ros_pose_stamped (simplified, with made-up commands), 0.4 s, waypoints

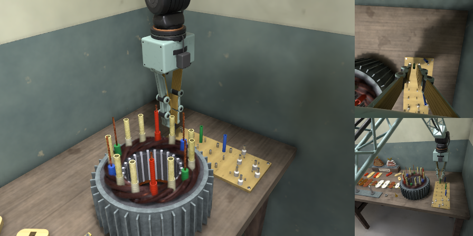R 951 -259 100, -1 1 -100, -9 -100 -1, 19. Camera 467 335 565, 52 -67 -52, -79 -61 -1
pose: {position: {x: 0.9511, y: -0.2589, z: 0.1004}, orientation: {x: -0.999, y: 0.043, z: 0.005, w: 0.004}}
gripper: {position: 0.0190}

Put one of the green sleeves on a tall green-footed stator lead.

pose: {position: {x: 0.9513, y: -0.2594, z: 0.0753}, orientation: {x: -0.999, y: 0.043, z: 0.000, w: 0.002}}
